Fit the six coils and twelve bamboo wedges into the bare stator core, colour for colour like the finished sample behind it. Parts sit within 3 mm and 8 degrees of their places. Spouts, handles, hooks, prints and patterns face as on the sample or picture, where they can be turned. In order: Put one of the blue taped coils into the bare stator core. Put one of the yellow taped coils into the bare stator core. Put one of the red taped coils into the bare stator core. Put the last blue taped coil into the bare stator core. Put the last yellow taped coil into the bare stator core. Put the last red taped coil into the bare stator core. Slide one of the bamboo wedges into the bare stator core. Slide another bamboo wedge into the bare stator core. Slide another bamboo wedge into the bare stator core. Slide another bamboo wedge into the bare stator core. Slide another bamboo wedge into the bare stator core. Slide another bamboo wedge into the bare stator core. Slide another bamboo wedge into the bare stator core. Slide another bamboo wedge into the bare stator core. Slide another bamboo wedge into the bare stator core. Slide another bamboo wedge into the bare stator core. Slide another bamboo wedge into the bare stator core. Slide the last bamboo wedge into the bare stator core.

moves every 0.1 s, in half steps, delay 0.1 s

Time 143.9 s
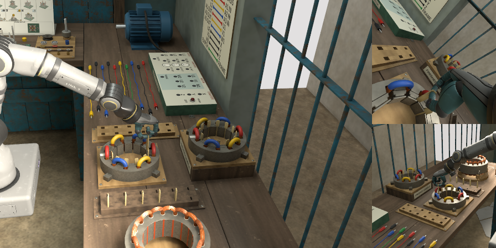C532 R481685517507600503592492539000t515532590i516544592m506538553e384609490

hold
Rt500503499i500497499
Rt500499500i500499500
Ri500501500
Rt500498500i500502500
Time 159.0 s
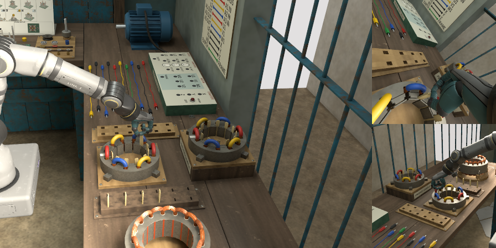C532 R476687523501600501583498556000t513535588i516543590m506538553e386609490

R497554500
R499548498
hold
R499530498
hold
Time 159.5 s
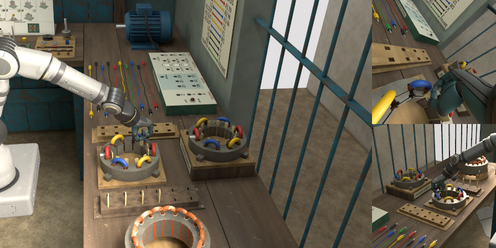C532 R476692523501600501583498556000t513535588i516543590m506538553e388610490

hold
R499514498i504481487
R499498498t504514493i503487492m500500502
R500472494t502501499i500499498m500500505
R503450485498500501500t502492502i499508501m500498507
R513442454500504500500t502491502i499509501m500499504
R521454421500508500500
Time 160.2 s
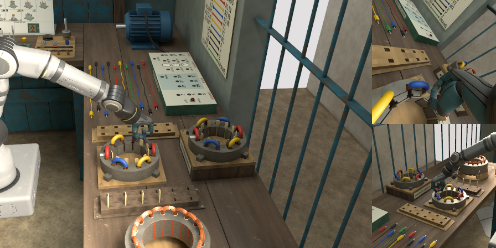C532 R476687521500600500583500556000t515533589i516547590m506537558e385609490

R529476393500512500500m500500502
R533490379500516500500m500500504
R536498376500520500500
R536500374500524500500
R536500376500524500500
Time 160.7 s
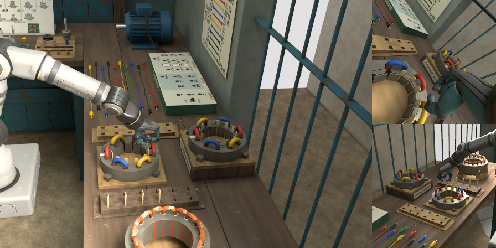C532 R483682498500600500589500546005t515527591i515552592m506536562e388610486

R534500378500526500500
R531502386500526500500
R529502396500526500500
R523508411500522500500
R521512424499520498500
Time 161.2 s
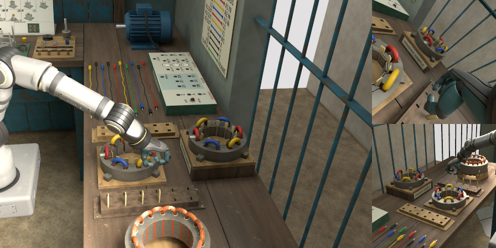C532 R489682475500600501595500531005t515527591i515552592m506536562e392612481

R517518443499516498500
R512522458499514498500
R507524475
R504520489
hold
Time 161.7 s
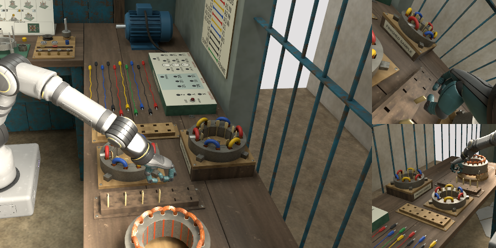C532 R493687463501600500598499519005t515527591i515552592m506536562e397615478

R500506500
R500502500
hold
hold
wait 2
R501514502
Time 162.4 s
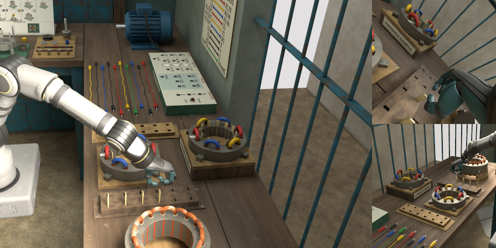C532 R493688463501600500598499519005t515527591i515552592m506536562e397615478

R503530500t499504499i500497500
R503540500t499506499i500495500
R502538499
R500528500i501495500
R500516500t501502501i501495500
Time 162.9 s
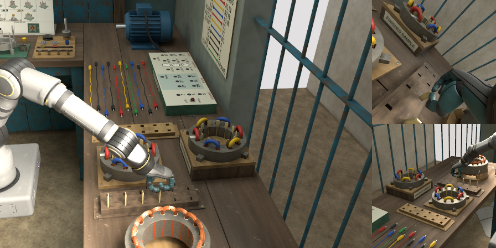C532 R493694463500600500598499519000t514532590i515548592m506536562e399617477

Rt501497501i501495500
Rt501500499i500499499
Rt500503497i500498497m500500498
R500498500t500507496i500497497m500500497
R500486500
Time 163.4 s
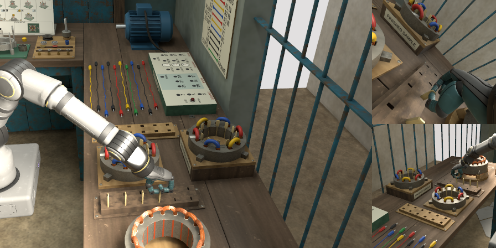C532 R493695463501600500598499519000t515532590i516544591m506537561e399617476

R500468500500498500500i501496498m500500497
R500444503500488500500m500500497
R497424505500476500500i501495498
R493406519502464499500m500500497
R484400540502458499500
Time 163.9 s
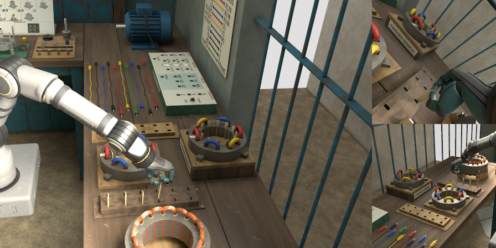C532 R492683464501600500595499530000t514532590i516544591m506537557e396615477

R474416570503454497500
R463444598503454497500t501506498m500500498
R455472616504452499500
R453490623503452500500
R453498626502452499500m500501498
